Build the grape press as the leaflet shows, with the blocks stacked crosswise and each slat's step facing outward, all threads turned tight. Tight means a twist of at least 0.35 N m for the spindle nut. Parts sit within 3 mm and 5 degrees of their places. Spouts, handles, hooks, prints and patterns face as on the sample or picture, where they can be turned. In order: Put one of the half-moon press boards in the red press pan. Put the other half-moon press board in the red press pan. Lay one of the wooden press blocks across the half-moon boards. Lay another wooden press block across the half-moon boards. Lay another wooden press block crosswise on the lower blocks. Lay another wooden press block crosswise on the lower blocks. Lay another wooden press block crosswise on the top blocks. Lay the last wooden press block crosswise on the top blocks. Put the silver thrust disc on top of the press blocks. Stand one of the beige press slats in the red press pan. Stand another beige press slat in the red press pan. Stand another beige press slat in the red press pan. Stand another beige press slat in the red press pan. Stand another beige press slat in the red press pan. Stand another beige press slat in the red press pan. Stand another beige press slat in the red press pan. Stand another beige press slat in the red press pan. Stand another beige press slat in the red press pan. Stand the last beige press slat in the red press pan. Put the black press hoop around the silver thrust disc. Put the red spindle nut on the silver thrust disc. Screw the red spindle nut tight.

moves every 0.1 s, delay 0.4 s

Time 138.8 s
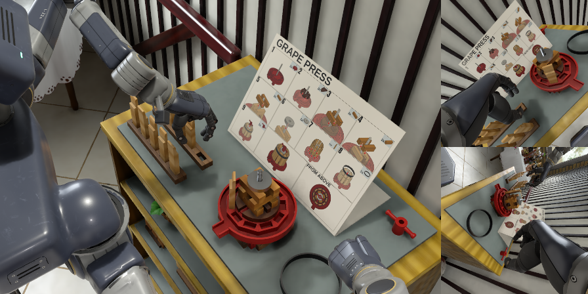C547 R567719380547582533442500581029t515516625i515577625m506543574r490541566l479539560e494695316 L486728477501600499407500463034t515478625i524429625m506429625r490460565l478460558e415666534

L485522513500495501500
L494520505500497501500
L498512501
hold
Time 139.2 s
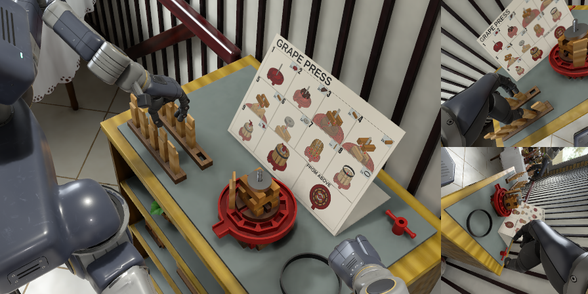C547 R567719380547582533442500581029t515516625i515577625m506543574r490541566l479539560e494695316 L472732492501600500414500449034t515478625i524429625m506429625r490460566l479460559e397674539

hold
hold
L499509501t500494500i500504500m500504500
L499517501e504507500
